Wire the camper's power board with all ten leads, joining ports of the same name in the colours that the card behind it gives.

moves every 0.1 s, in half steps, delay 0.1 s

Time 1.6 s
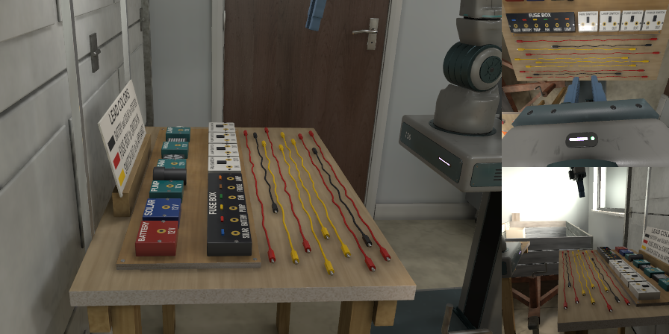C521 R534526543481598498487499599022e631453563

R440488408499500508500
R442490412499498508500
R460492436
R482496473498500502500
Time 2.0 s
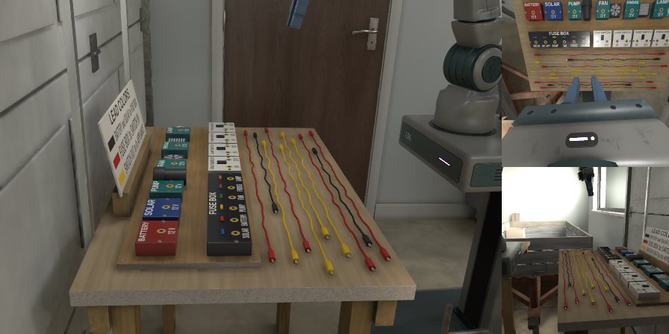C521 R522523524476597497486500599022e619456556

R496498496
hold
hold
R500504500
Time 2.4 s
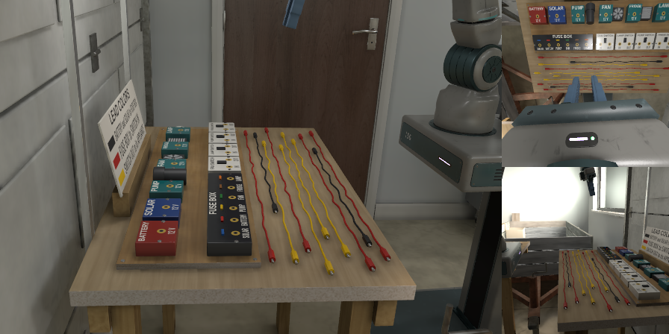C521 R521523522476597497487500599022e616457555

R502512502e502512500
R502524500e502524500
R500534500e502536500
R500542500e500540500
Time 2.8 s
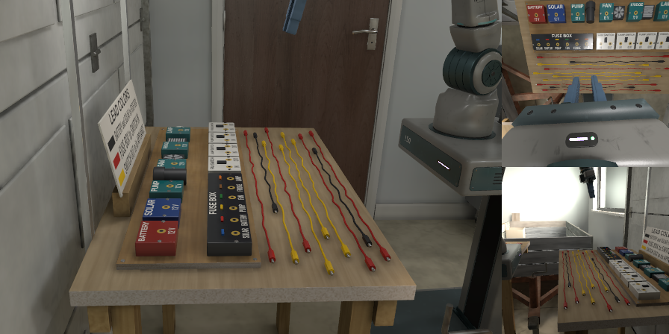C521 R521527522476597496486500599022e617459555

R500554502e500544500
R500554500e500544500
R500546500e500544500
R500540500e500544500
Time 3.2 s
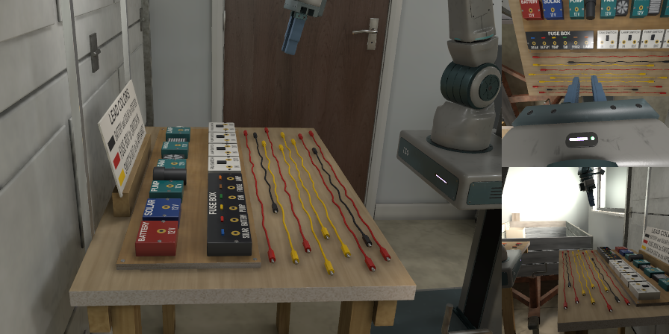C521 R521538522476597496486500599022e616468555

R500542502e500544500
R500544500e500544500
R500544500e500544500
R500544500e500544500
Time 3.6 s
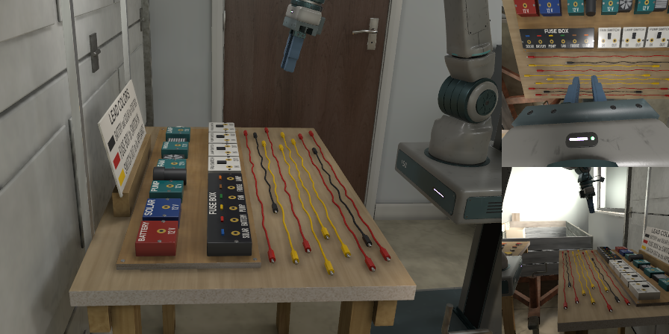C521 R521547522476597496486500599022e616477555

R500542500e500544500
R500542500e500544500
R500542500e500544500
R500542500e500544500
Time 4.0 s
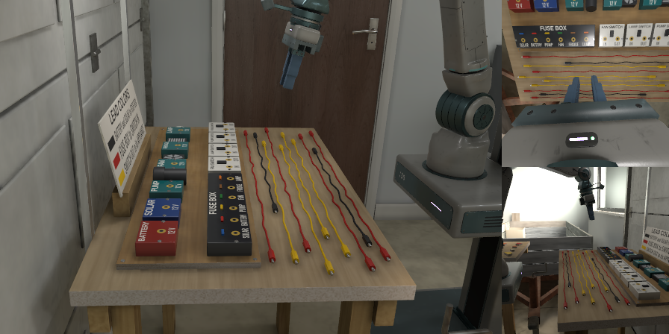C521 R521556522476597497486500599022e616486555

R500542500e500544500
R500544500e500544500
R500544502e500544500
R500538500e502544500
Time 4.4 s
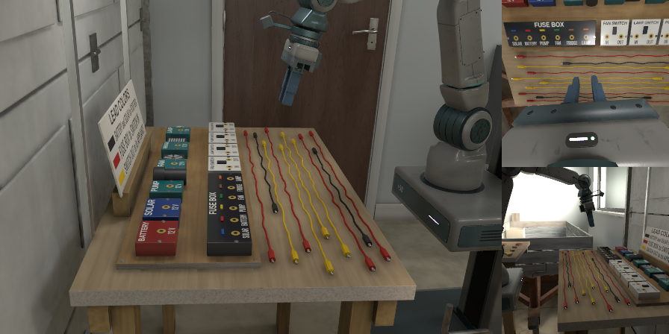C521 R521565522476597497486500599022e616496555

R500528500e502540500
R500514500e502526500
hold
hold
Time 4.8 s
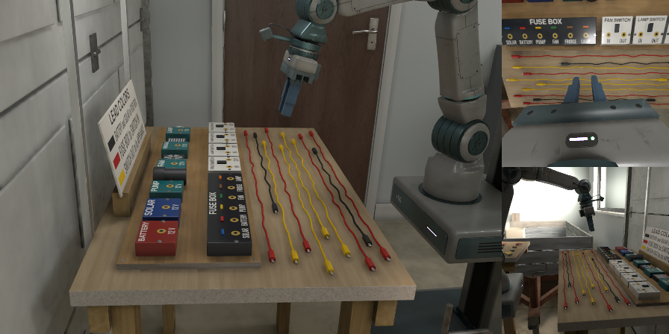C521 R521570522476597497487500599022e617504554

R500502500
hold
hold
B503500497
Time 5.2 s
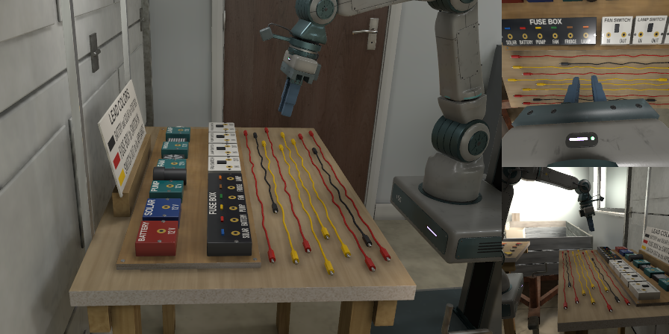C521 R521570522476597497487500599022e617504554

B514500487
B526499474
R494504502 B530499468
B522499477
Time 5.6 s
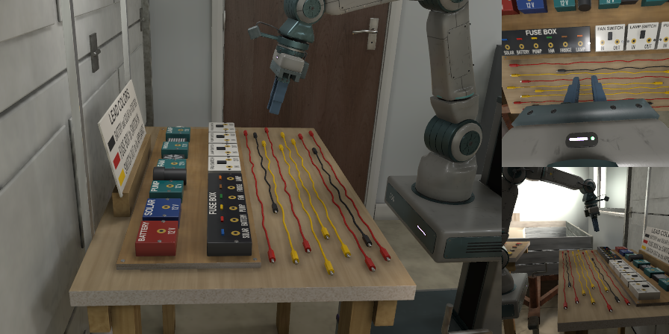C521 R512570528475597498491500600022e611504555

R504498500
hold
hold
hold
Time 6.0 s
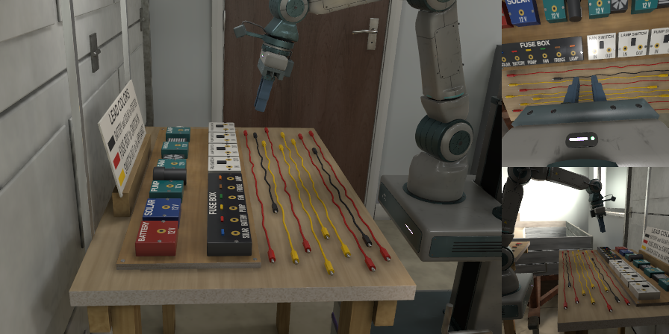C521 R507570531475597498494500600022e605504556

hold
hold
R498506528506490496500
R496514558513478489500
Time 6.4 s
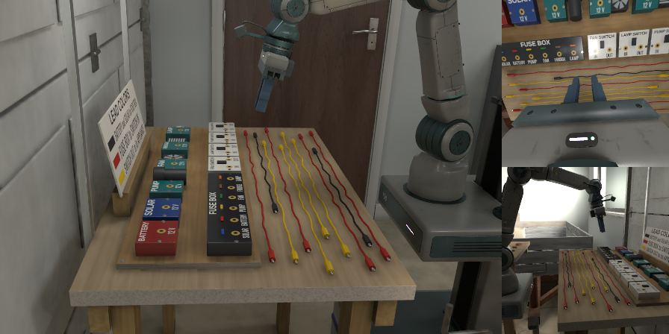C521 R507570531476597498493500600022e605504556

R495518574517472485500
R495518572519470483500
R495516571519470483500
R495518572519468483500
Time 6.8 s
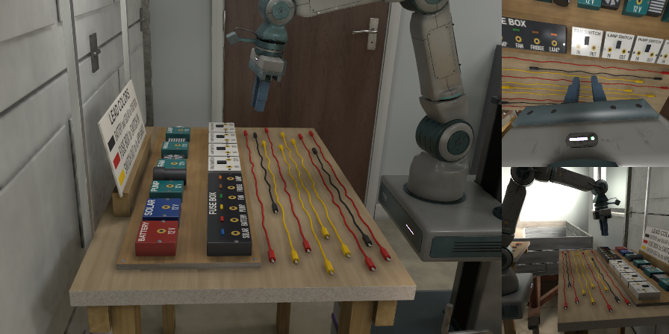C521 R506573546486599507473489596022e601505557

R495518572519468485500
R495518572519470485500
R495518574519470485500
R495518574519468483500
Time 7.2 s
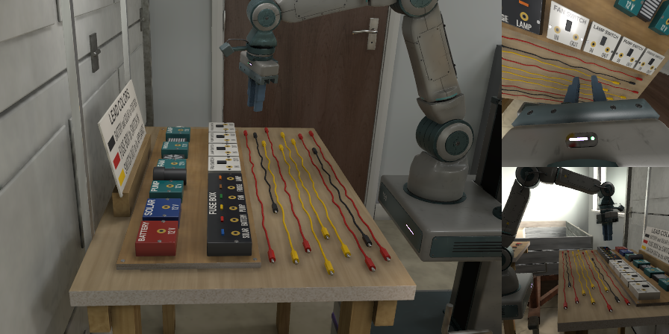C521 R505577561495598518451482585022e595507559

R495518574519468483500
R495518572521470485500
R497518572521470485500
R497518570519468485500
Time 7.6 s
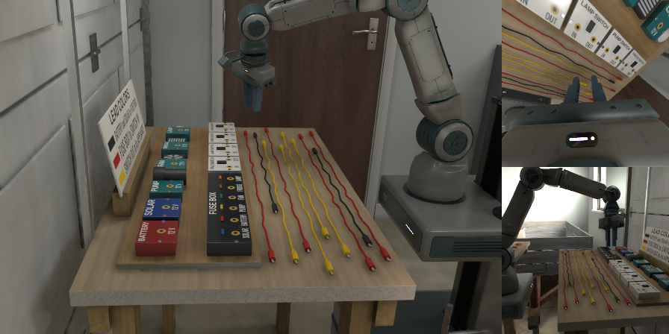C521 R504581577501595532431478568022e590509560

R495520572519468485500
R495522571519468485500
R494526569519470483500
R494530569519470483500
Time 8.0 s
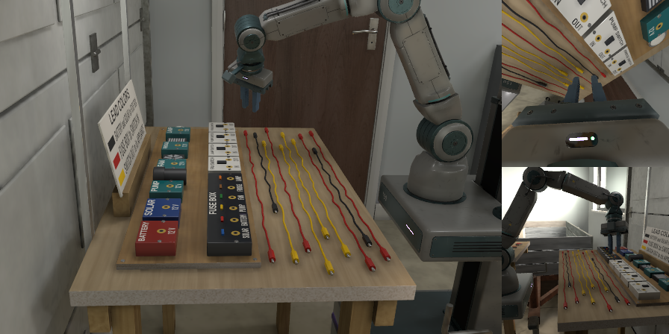C521 R504585592504589545414480548022e587511562

R494534567521468485500
R496536564521468485500
R496542562519470485500
R496544560519470485500
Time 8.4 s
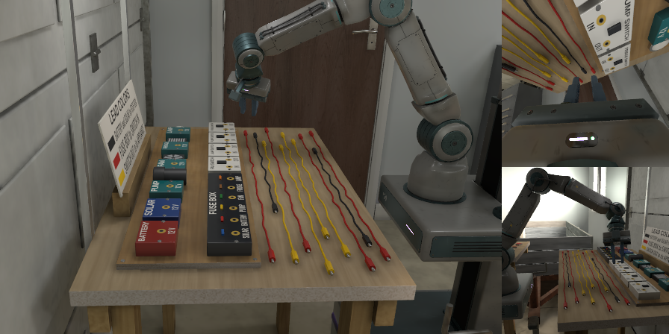C521 R502593605503581558404486524022e583513564

R498544558519468485500
R496548554519468485500
R496550554517472487500
R497548552513478489500
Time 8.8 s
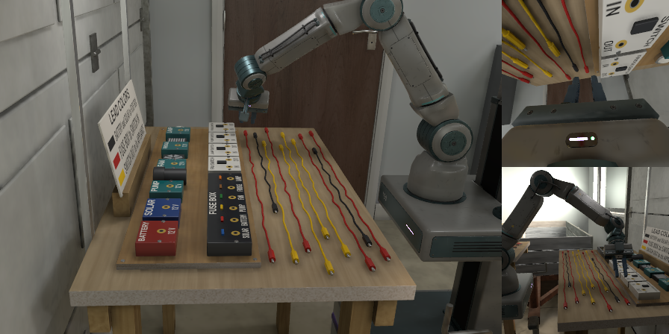C521 R502602618497573569400495501022e578515565

R498530532508488493500
R499510512
hold
hold
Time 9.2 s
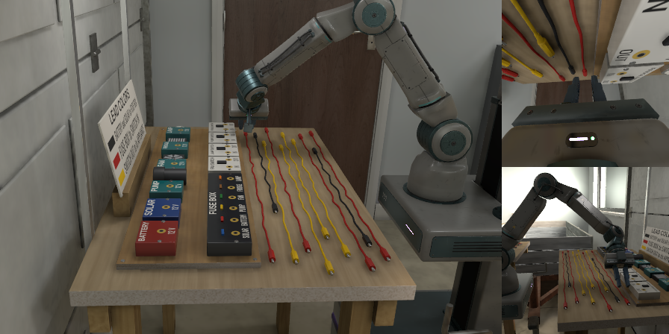C521 R501608623495569572400500493022e575518566

R500510530496500500496
R498520556494502498500
R498528562494502498500
R497532544
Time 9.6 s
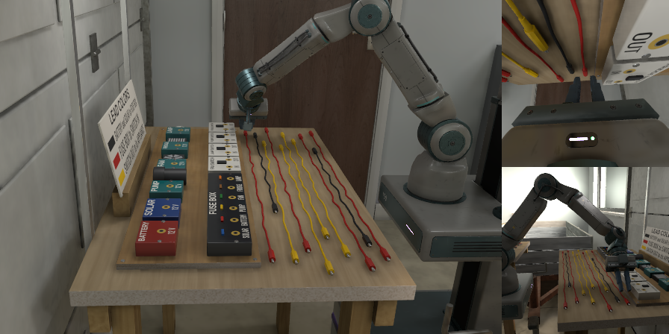C521 R501609629496571570400500494018e573519568

R500530526498500500500
R501528516
R498518504
R500510500
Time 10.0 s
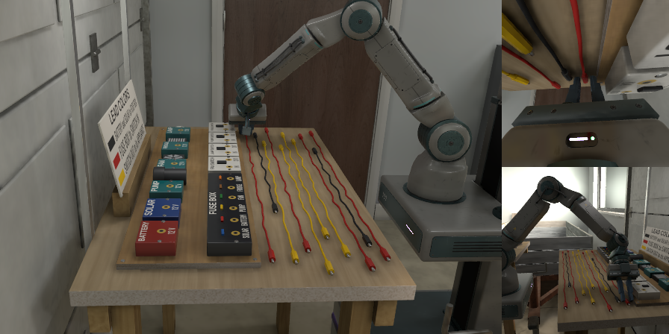C521 R501616636496572569400501494018e570522572

R500504500
hold
R500504500500500500482
hold
hold
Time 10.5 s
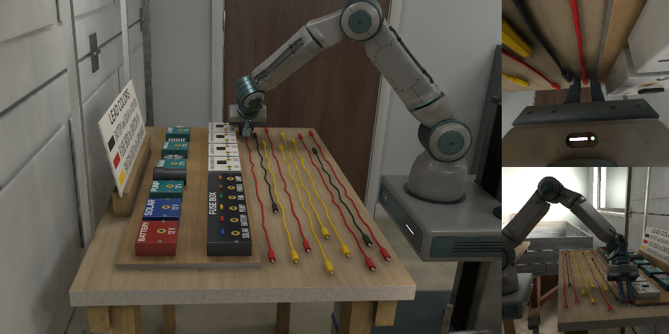C521 R501616636496572569400500494011e569523572

hold
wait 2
R500476494492506505500
R497448486485510509500
R492430476479516515500
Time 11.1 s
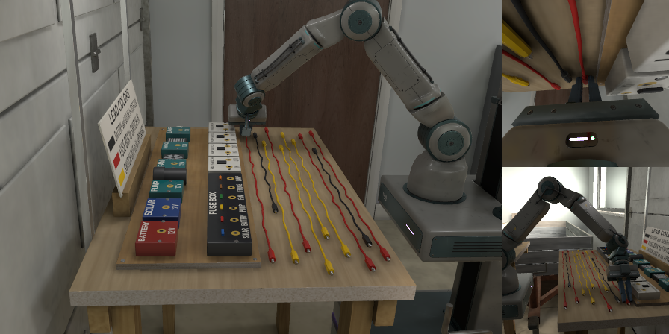C521 R500615636496573568400499496011e570522572

R492434468475520518500
R490436463473522518500
R489438459473520520500
R489442457473520520500
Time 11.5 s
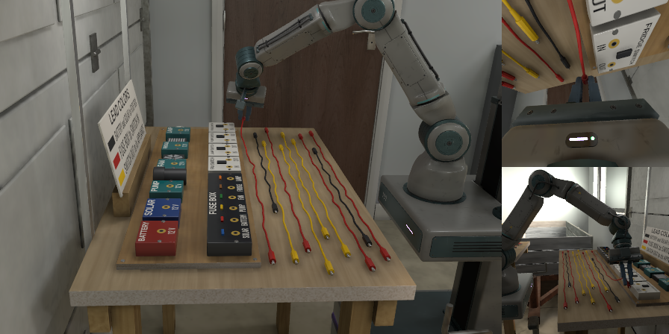C521 R499601630495583555401487510011e578516575

R491444454473522520500
R489448453473522520500
R489452449473522520500
R488458445473522518500
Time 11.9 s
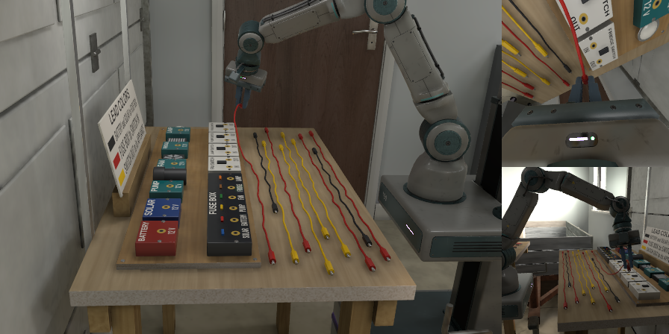C521 R497589620489591540407476528011e585512575

R490464443473520520500
R490472441471520520500
R490478439471522520500
R490484437473522520500
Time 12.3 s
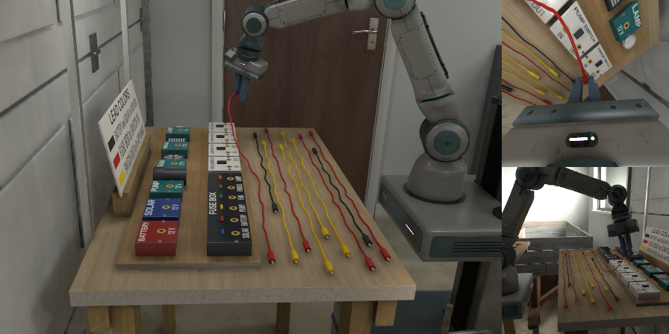C521 R495582608480595524417471547011e590509575

R490488437473520520500
R492490436473520520500
R490494437473522518500
R492496436473522518500
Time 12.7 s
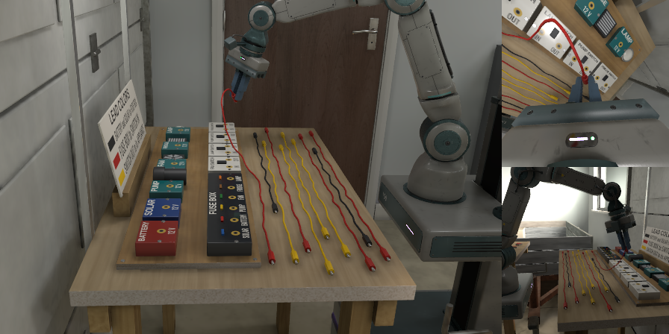C521 R493579595469595509429471565011e595507573

R492496436473522520500
R492498438473520520500
R492500436473520520500
R492508438473522520500
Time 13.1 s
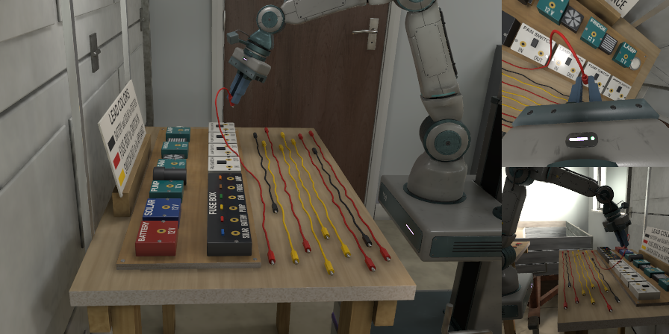C521 R491578582456590497445476580011e600505571

R494514440473522520500
R494526444473520520500
R495538454473520520500
R498550470473520520500
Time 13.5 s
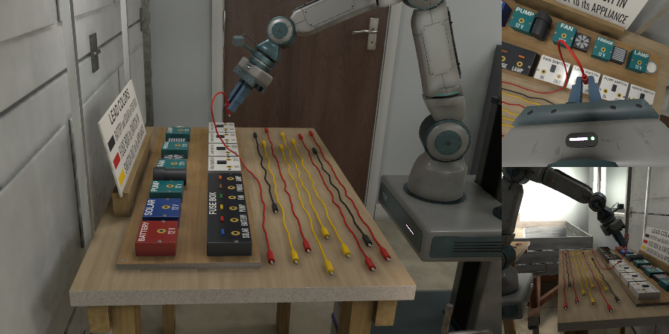C521 R489582569443581488460486591011e604504569

R501556484475520520500
R502562496483516513500
R502564502488510507500
R500550502e476516558
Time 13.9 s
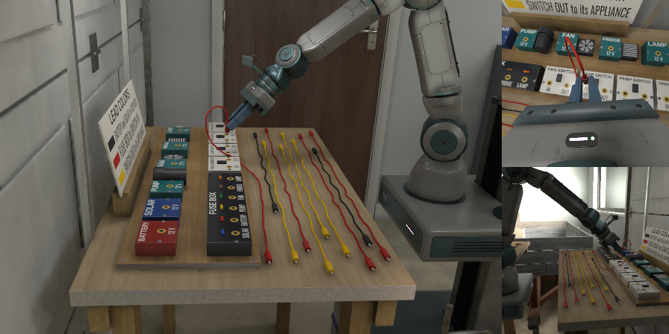C521 R489593564431570484474497597011e603504574

R502522504e488508533
Re498502506
R500500498
hold
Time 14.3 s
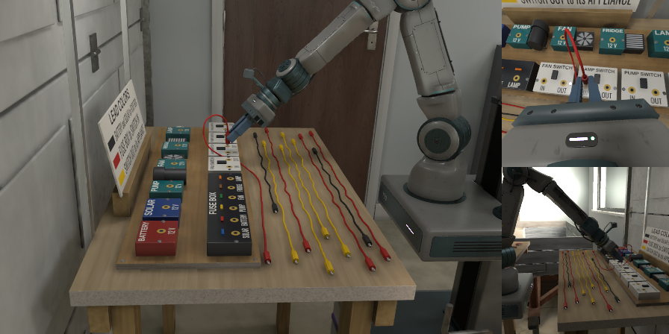C521 R489600565430569483476499597011e600506582

hold
hold
R500512498
R502520498
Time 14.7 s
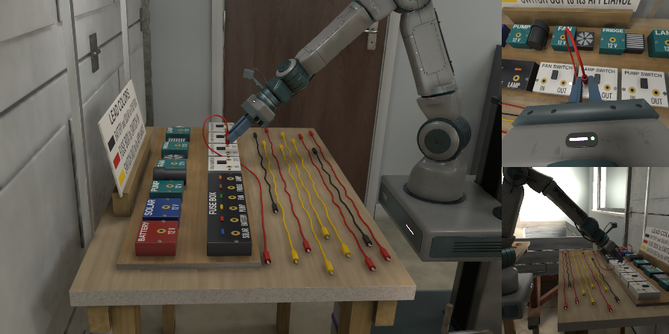C521 R489600565430569483475499597011e599507582

R502520500
R502514500
R500514498
R500514500
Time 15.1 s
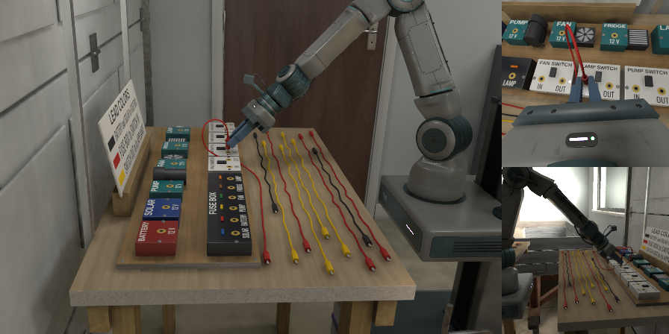C521 R489604564430569483476499597011e597509590

hold
hold
R498508500
hold
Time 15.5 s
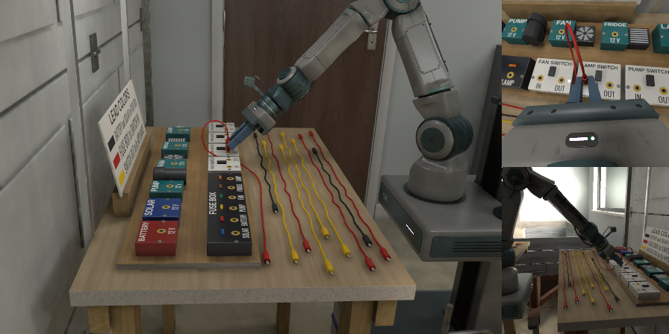C521 R489605564429569483475499597011e597511594

hold
R498514500e492512525
R500518500e488518535
R498522500e486518533
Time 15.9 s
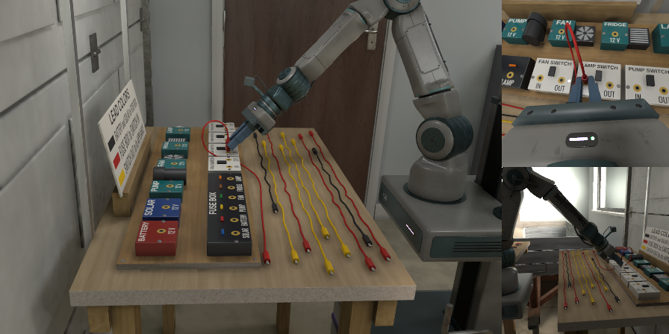C521 R489605564429569483475499597011e596511595

R498524500e485516523
Re489510513
Re490508505
Re490504499
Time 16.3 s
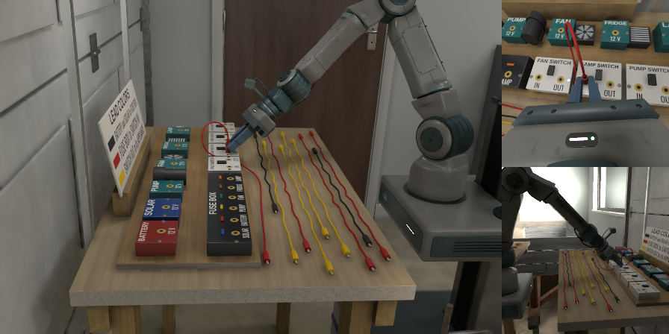C521 R489606564429568483475499597011e596514601

Re490504497
Re490504497
Re490504499
Re490504499
Re490504497
Re491502493
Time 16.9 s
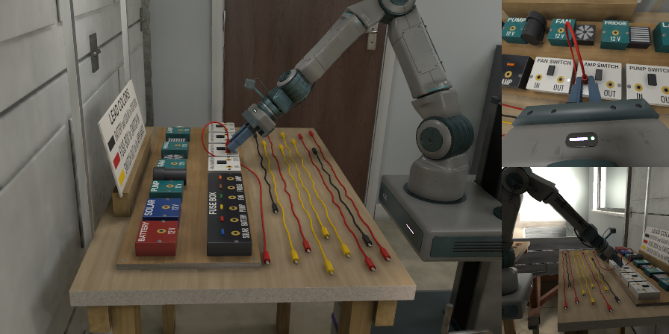C521 R489606564429568483475499597011e596514601

R498506498
R498498500
R498494500
hold
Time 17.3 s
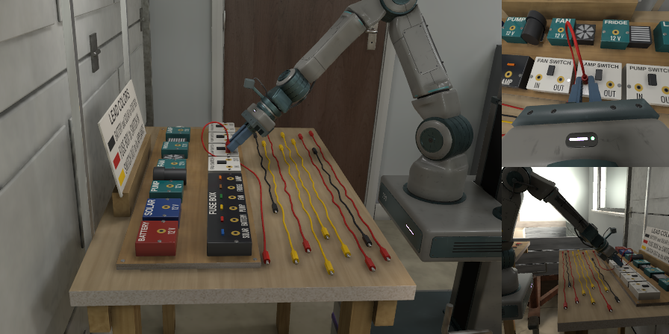C521 R489606564430569483475499597011e596512596

hold
R500494500500500502511
hold
R500496500
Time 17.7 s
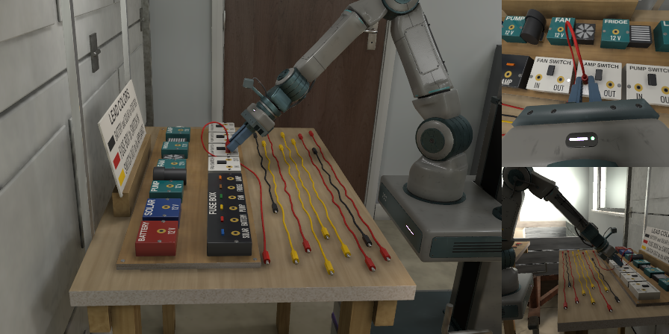C521 R489606564430569483475499597021e596511594

hold
hold
hold
R522476501500502500500
R542454499498502498500
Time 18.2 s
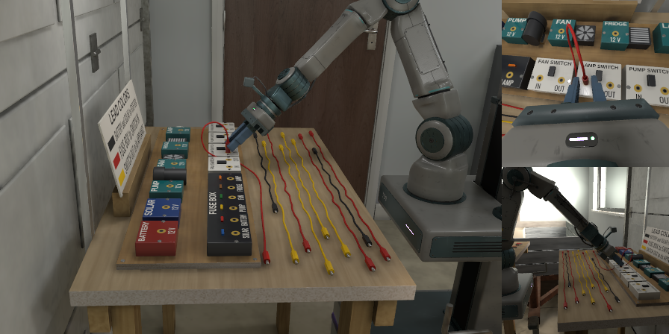C521 R489605564430569483475499597022e597511595

R542450491496506496500
R521464489493508492500
R513476489493510490500
R513476489493510490500
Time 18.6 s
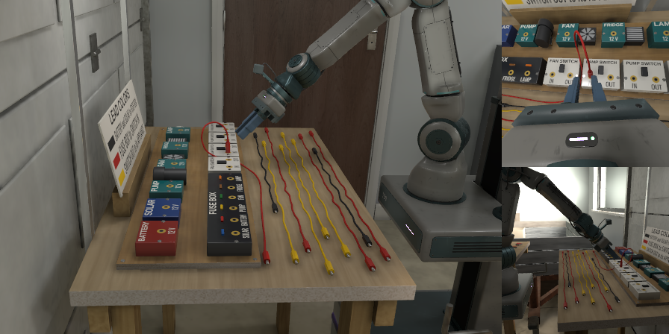C521 R496596563431571483480503598022e607503575

R513476489493512490500
R513470479489516487500
R516462467487520481500
R519456455484524477500
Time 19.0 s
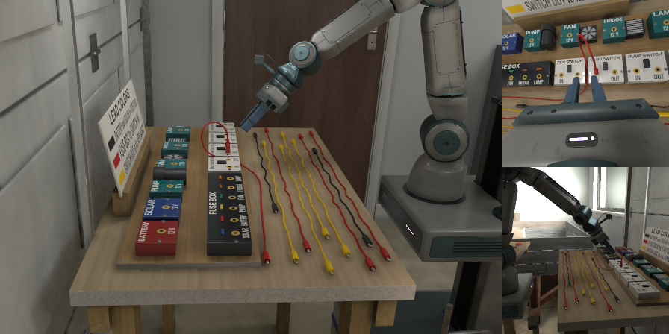C521 R499590559436575485490511599022e612502568

R519460447482526477500
R516468437482528477500
R514480431482528475500
R511488427480528475500
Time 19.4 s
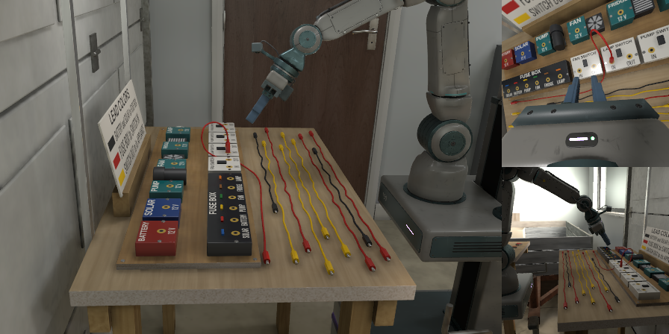C521 R503582547446583486511523597022e615501564

R509494425480528475500
R507500423480528475500
R507504421480528475500
R507506423480526477500
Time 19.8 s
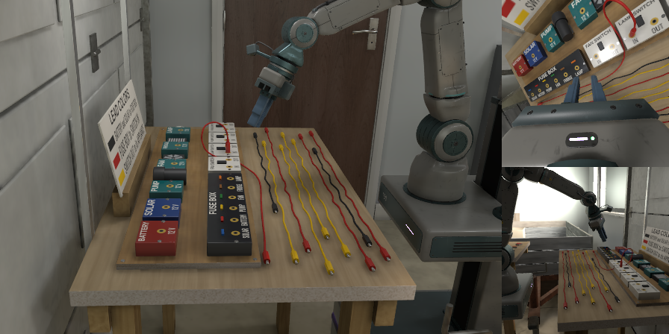C521 R504581532459590484535532588022e610502562

R507506423480526477500
R505506424480528475500
R505506424482528475500
R505506424482526475500
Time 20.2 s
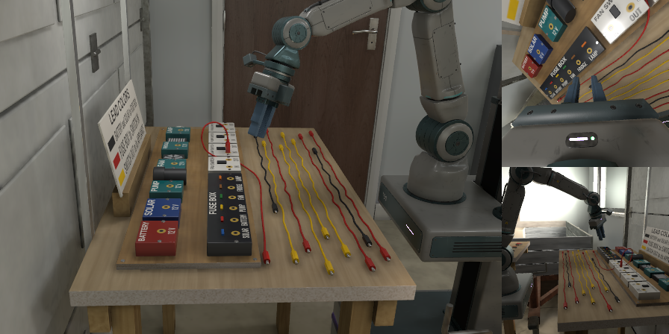C521 R505582516471593478557535574022e603504558

R507506423480526477500
R505508424480526477500
R505508426480528477500
R505514426480528475500
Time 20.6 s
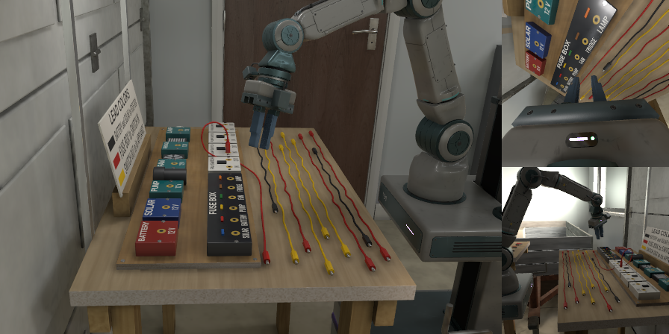C521 R507583499482594470576533557022e595507553

R507520427480526475500
R507526429482526477500
R508530431482528477500
R508536435480528477500
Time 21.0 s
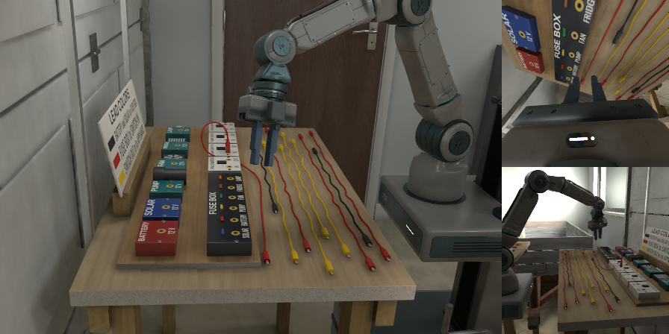C521 R508588484491591461590525536022e588512548

R506542439480526477500
R506548443480526477500
R506552445480528477500
R509554449482526477500
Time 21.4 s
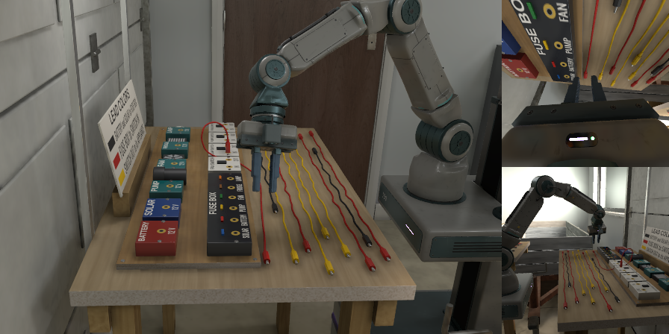C521 R509597471497586449598512515022e582516545

R509556451485522481500
R506546462489516487500
R503522480
hold
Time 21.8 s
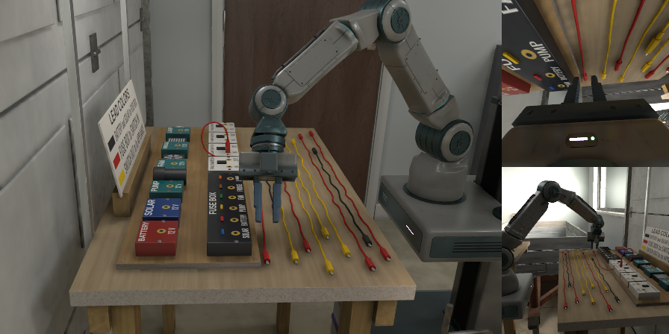C521 R510608462500581441600501500022e576521542

hold
hold
R504524498496492500500
R510546493492486501500
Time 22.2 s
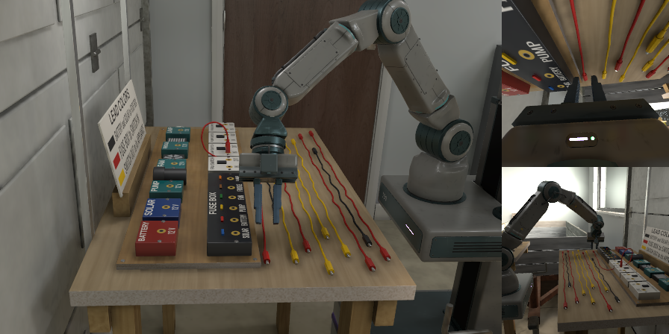C521 R510608462500581441600501501022e575522541

R506552496494490500500
R504536500
R502520500
hold
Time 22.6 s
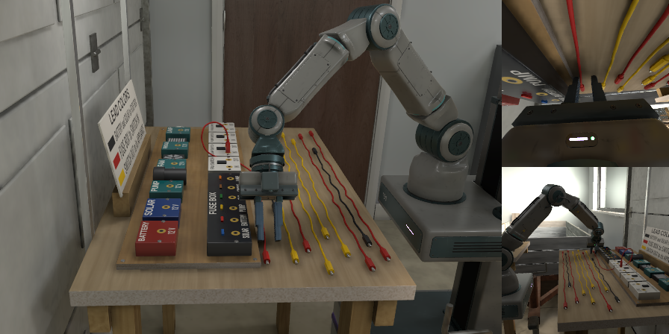C521 R512617461503579438600501507022e570525542

hold
R500500500500500500478
hold
hold
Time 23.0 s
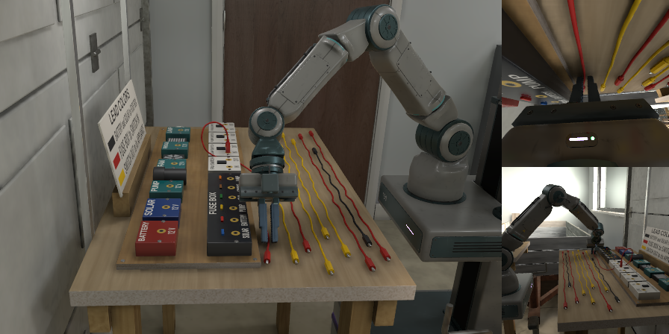C521 R512617461503579438600501507003e570526542

hold
R505496508
R513488519
R518488531
